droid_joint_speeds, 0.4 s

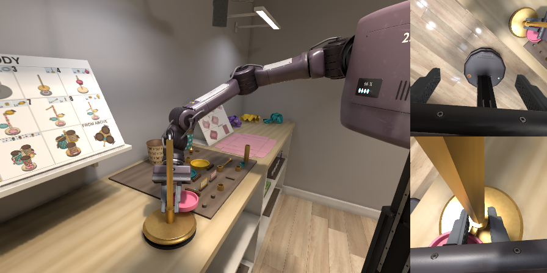R joints 73 36 -102 66 -40 29 -140, 580 -115 72, 5 65 -76, 100 -7 0, 26. L joints 154 7 -138 80 -78 67 141, 498 117 521, 0 0 -100, 0 -100 0, 110. Torso joints 841. Base. Camera 557 398 443, -12 -95 -29, -99 12 4

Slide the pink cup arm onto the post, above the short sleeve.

[0.00, 0.00, 0.00, 0.00, 0.00, 0.00, 0.00, 0.66, 0.00, 0.00, 0.00, 0.00, 0.00, 0.00, 0.00, 0.00, 0.000, 0.000, 0.000, 0.000]
